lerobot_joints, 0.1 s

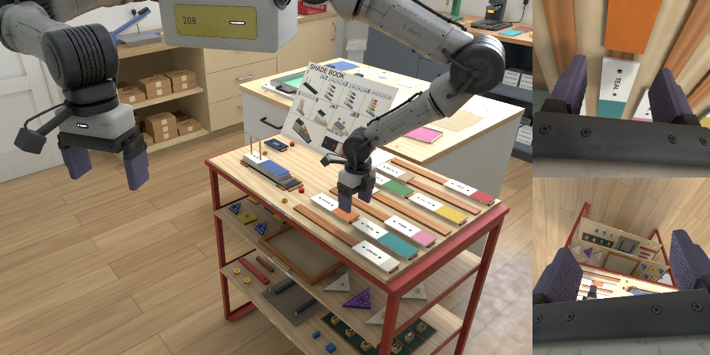R joints 86 2 -88 64 -95 89 -118, 594 57 438, 0 0 -100, 0 -100 0, 94. L joints 8 70 -103 120 -5 -50 -25, 23 349 83, 0 0 -100, -84 54 0, 67. Torso joints 627. Base. Camera 1046 479 757, -81 -31 -51, -34 94 -3
{"right_j1.pos": 85.6, "right_j2.pos": 2.1, "right_j3.pos": -88.3, "right_j4.pos": 64.4, "right_j5.pos": -94.7, "right_j6.pos": 89.5, "right_j7.pos": -117.8, "right_grip.pos": 100, "left_j1.pos": 8.4, "left_j2.pos": 70.1, "left_j3.pos": -103.0, "left_j4.pos": 120.2, "left_j5.pos": -5.2, "left_j6.pos": -50.1, "left_j7.pos": -24.7, "left_grip.pos": 71, "t1.pos": 626.6, "forward.pos": 0.0, "left.pos": 0.0, "turn_left.pos": 0.0}

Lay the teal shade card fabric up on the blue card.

{"right_j1.pos": 85.6, "right_j2.pos": 2.1, "right_j3.pos": -88.3, "right_j4.pos": 64.4, "right_j5.pos": -94.7, "right_j6.pos": 89.5, "right_j7.pos": -117.8, "right_grip.pos": 100, "left_j1.pos": 12.0, "left_j2.pos": 75.0, "left_j3.pos": -102.3, "left_j4.pos": 117.3, "left_j5.pos": -0.1, "left_j6.pos": -42.0, "left_j7.pos": -29.2, "left_grip.pos": 71, "t1.pos": 626.6, "forward.pos": 0.0, "left.pos": 0.0, "turn_left.pos": 0.0}
